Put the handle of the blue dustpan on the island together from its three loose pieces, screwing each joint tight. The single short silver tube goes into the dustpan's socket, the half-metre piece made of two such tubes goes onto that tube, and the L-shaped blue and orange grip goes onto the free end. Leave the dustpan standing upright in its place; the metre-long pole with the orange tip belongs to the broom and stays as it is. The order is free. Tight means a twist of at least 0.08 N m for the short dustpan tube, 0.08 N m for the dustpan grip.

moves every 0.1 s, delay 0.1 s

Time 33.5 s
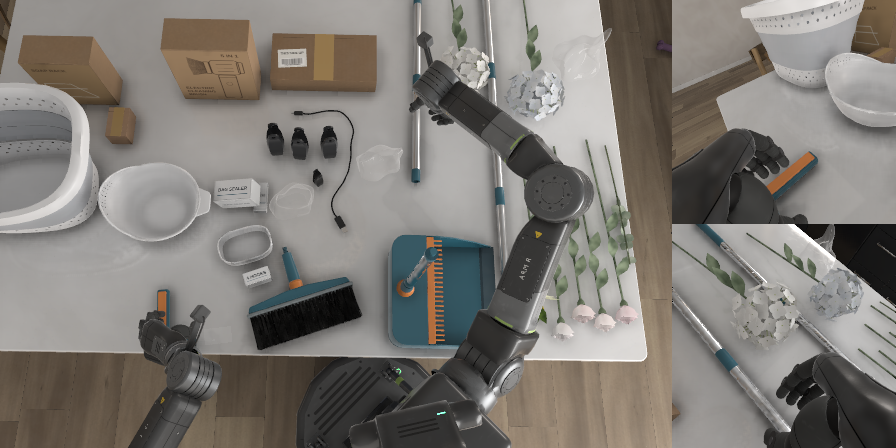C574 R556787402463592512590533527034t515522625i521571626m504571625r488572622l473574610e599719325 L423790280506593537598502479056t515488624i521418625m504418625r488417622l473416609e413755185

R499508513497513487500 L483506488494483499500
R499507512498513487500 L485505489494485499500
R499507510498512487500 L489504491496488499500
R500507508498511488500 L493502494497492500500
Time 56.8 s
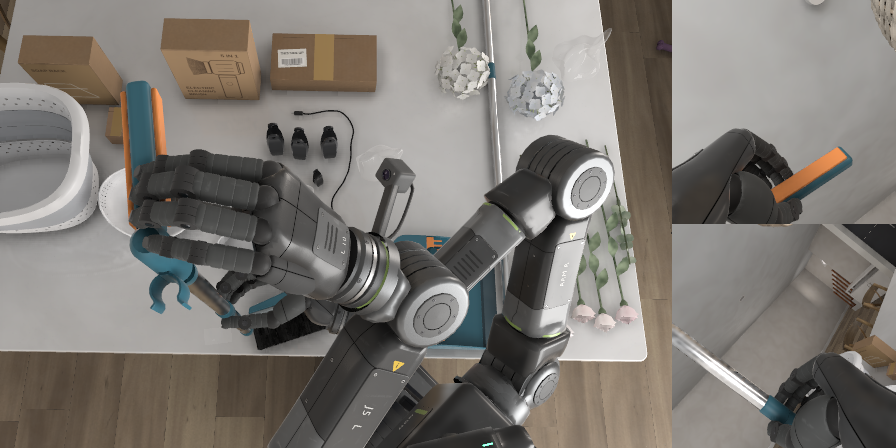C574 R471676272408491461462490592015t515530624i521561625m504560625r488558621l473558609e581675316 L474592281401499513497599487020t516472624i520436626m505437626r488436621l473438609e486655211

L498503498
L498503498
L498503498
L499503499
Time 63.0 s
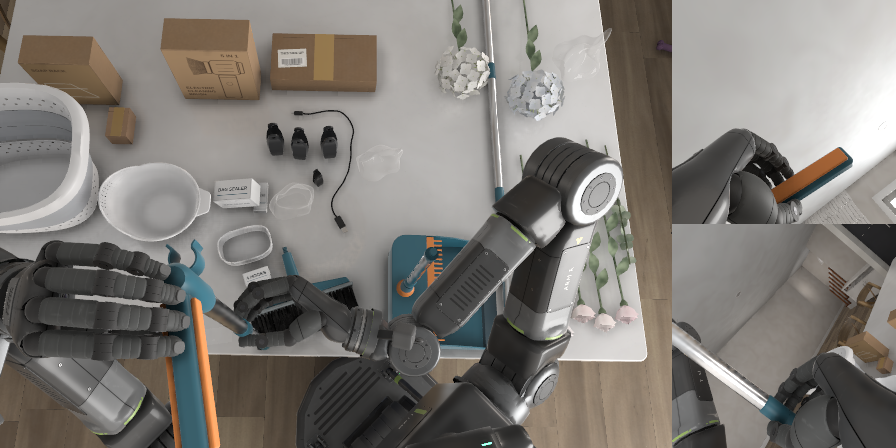C574 R476680267408494461462491592014t515530624i521560625m505560624r487558621l473558609e583672313 L475599257600502491499599511021t515473625i521436625m505437625r488436621l473439609e455682229

L501499498501500500500
hold
R502498498
R503498498
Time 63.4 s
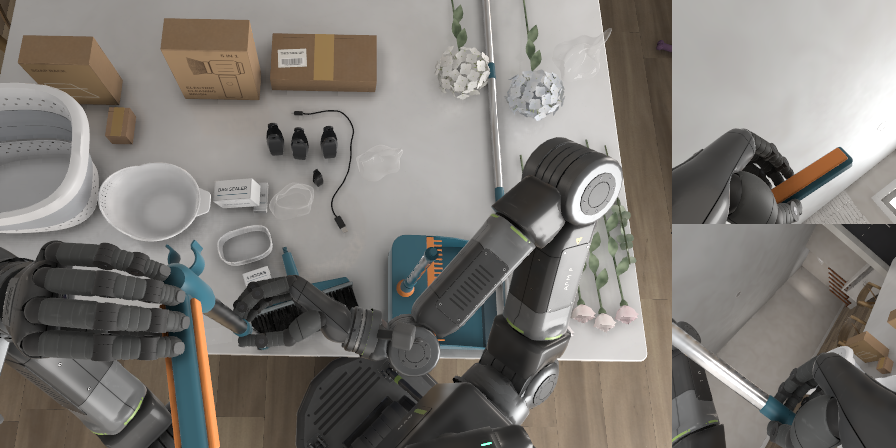C574 R476680267408494461462491592014t515530624i521560625m505560624r487558621l473558609e583672313 L475599257600503491499599512021t515473625i521436625m505437625r488436621l473439609e455682228

hold
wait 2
Rt501511497i499494498m500498499r500498499
Rt500502500i500499500m500499500r500499500
Rt500499500i500501500m500501500r500501500l500501500
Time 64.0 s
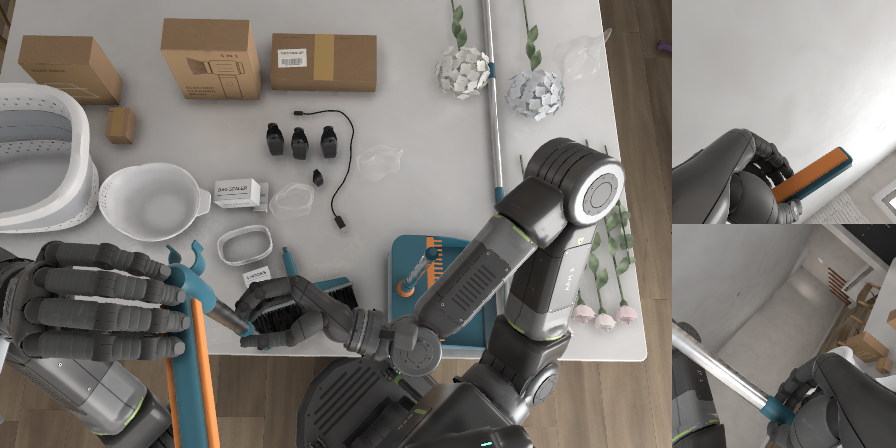C574 R476680267408494461462491592015t515530624i521560625m505560624r487558621l473558609e583672313 L475599257600502491499599512021t515473625i521436625m505437625r488436621l473439609e455682228

Rt500499500i500502500m500502500r500502500l500502500
Rt500499500i500502500m500502500r500503500l500503500
Rt500498500i500503500m500503500r500503500l500503500 L500499498
Rt500497500i500503500m500504500r500506500l500506500
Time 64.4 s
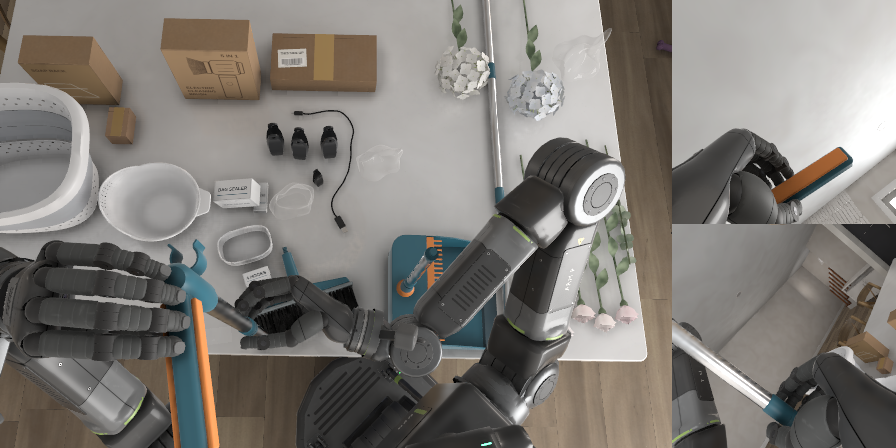C574 R476680266408494461462491592019t515528625i521563625m505562624r487560621l473561609e584672313 L475599257600503491499599512021t515473625i521437625m505438625r488436621l473439609e455682229

Ri500503500r500507500l500508500
Rt500499500m500503501l500507500 Lt500480495i499511497l500502499
Ri500502501
Rt500497500i500505501m499505501r500504501l500505500 L502499498500497500500
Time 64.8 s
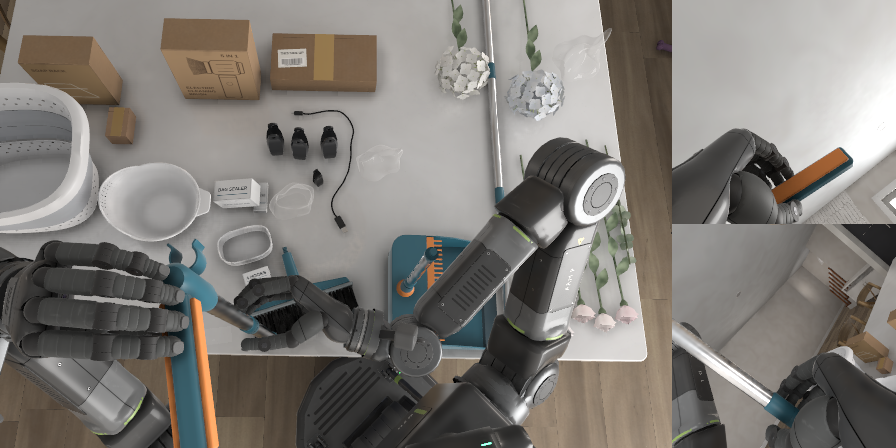C574 R476680266408494461462491592025t515526625i521566625m505566625r487567621l473569609e584672313 L475599257600502491499599512021t515473625i521437625m505438625r488436621l472439609e455682228

Rt500493500i500509500m499509500r500509501l500509500 L504499497500489500500
Rt500493500r500508500 L506499496500481500500e475528500
L508499495500474500500
L509499495501469500500
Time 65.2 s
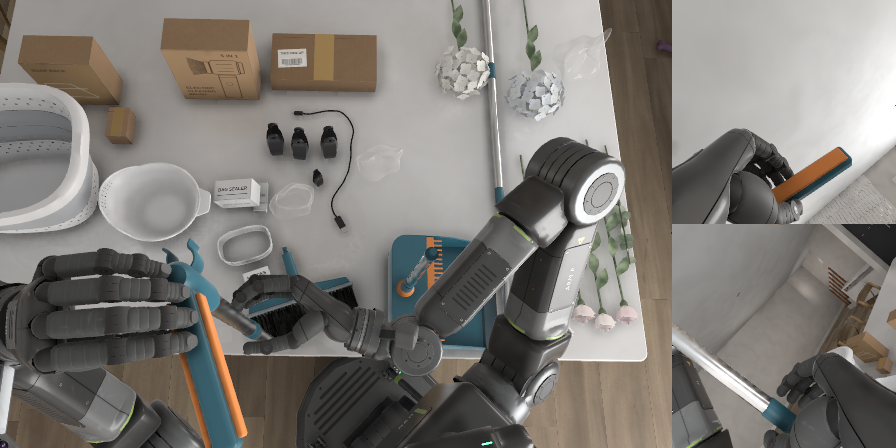C574 R476680267408494461462491592040t515519625i521574625m504575625r487575622l473577609e584672313 L477599257599503510496599511021t516473625i521437626m505438625r488436621l472440609e449689229

L511500497501467500500
L512499498500468500500
L513499500500468500500
L513498502500468500500
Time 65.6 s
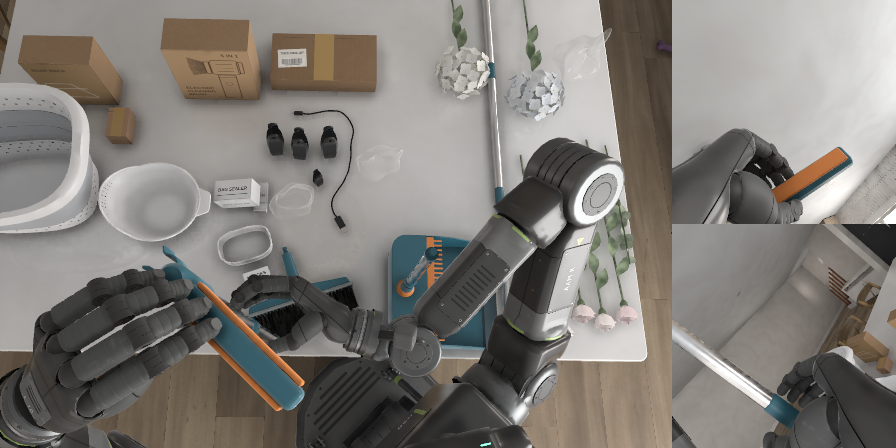C574 R476680266408494461462491592042t515518625i521575625m504575625r487576621l473578609e584672313 L481599259583503555491599508021t516473625i521437626m505438625r488436621l472440609e436696220

L512498504500467500500t498481494i500512496l501501500e482482440
L510499504501470500500e490473432
L507499503501475500500e500470436
L506498503500478500500e510468442
